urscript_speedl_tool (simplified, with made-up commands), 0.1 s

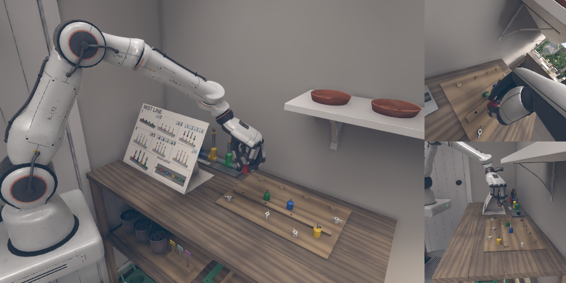R 132 488 867, 0 100 0, 97 0 -23, 13, tips 22 50 176, 34 83 178, 8 85 178, -14 58 81, -31 59 73. Base. Camera 639, 1 41 91, 100 -2 0

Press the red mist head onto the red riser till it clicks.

speedl(in_tool([0.212, -0.078, -0.092, 0.01, -0.01, -0.26]), a=5)
rq_move(255)
set_thumb([0.000, 0.000, 0.000])
set_index([0.000, 0.000, 0.000])
set_middle([0.000, 0.000, 0.000])
set_ring([0.004, 0.016, -0.003])
set_little([-0.005, 0.010, -0.006])
set_base([0.000, 0.000, 0.00])
